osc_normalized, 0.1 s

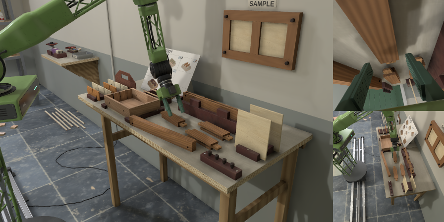R 815 84 54, 21 -54 -82, 93 36 0, 62. Base. Camera 512 -1160 609, 18 90 -39, 98 -21 -3

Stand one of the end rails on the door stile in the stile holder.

[0.002, -0.011, -0.039, 0.000, 0.000, 0.000, -0.20, 0.000, 0.000, 0.000]
